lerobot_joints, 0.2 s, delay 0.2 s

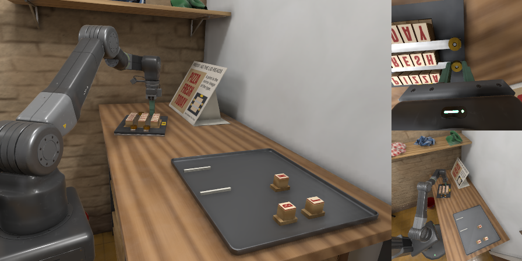R joints -49 64 32 0 84 78, 579 504 40, 0 0 -100, 48 88 0, 25. Torso joints 444. Base. Camera 78 -677 365, 51 80 -31, 85 -52 5
{"j1.pos": -49.3, "j2.pos": 64.4, "j3.pos": 31.9, "j4.pos": 0.0, "j5.pos": 83.7, "j6.pos": 77.7, "grip.pos": 23, "t1.pos": 443.7, "forward.pos": 0.0, "left.pos": 0.0, "turn_left.pos": 0.0}

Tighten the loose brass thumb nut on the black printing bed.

{"j1.pos": -49.2, "j2.pos": 64.6, "j3.pos": 31.6, "j4.pos": 0.1, "j5.pos": 83.9, "j6.pos": 134.0, "grip.pos": 0, "t1.pos": 443.7, "forward.pos": 0.0, "left.pos": 0.0, "turn_left.pos": 0.0}
